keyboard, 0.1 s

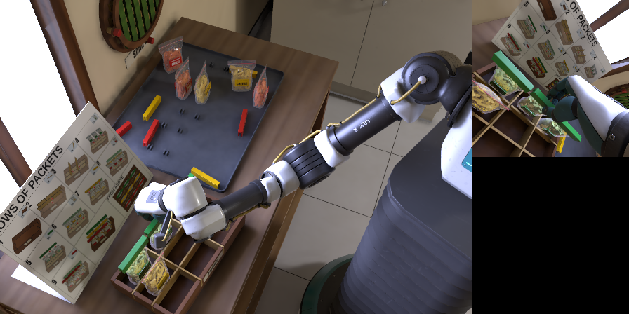R -186 1090 590, 9 98 15, -93 2 37, 8, tips 17 36 125, 22 60 124, 4 57 122, -10 40 66, -22 39 60. Base. Camera 2044, 0 82 58, 100 0 0

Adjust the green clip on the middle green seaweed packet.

> f3 x8
